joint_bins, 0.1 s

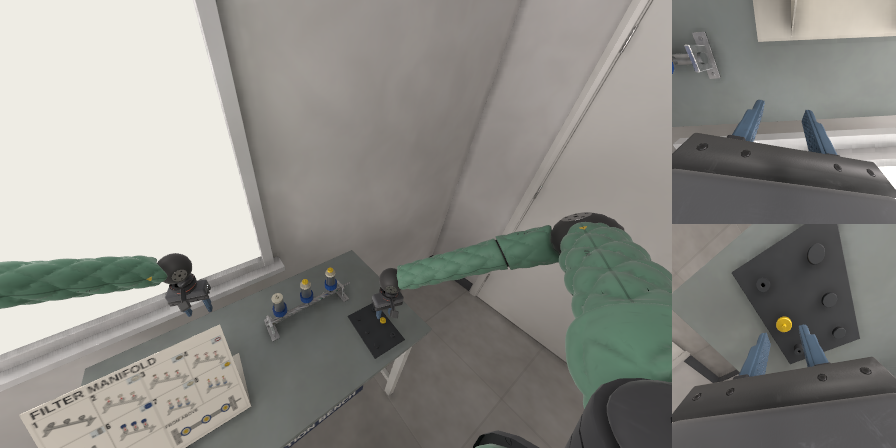R joints 75 58 -119 108 65 -54 60, 606 -358 870, 0 0 -100, 0 100 0, 42. L joints 94 51 -125 106 -97 58 -123, 713 309 1012, 0 0 -100, 0 100 0, 54. Torso joints 935. Base. Camera 150 -24 1710, 78 -22 -59, -27 -96 0

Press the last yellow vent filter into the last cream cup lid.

128 128 128 128 128 128 128 97 128 128 128 128 128 128 128 125 128 128 128 128
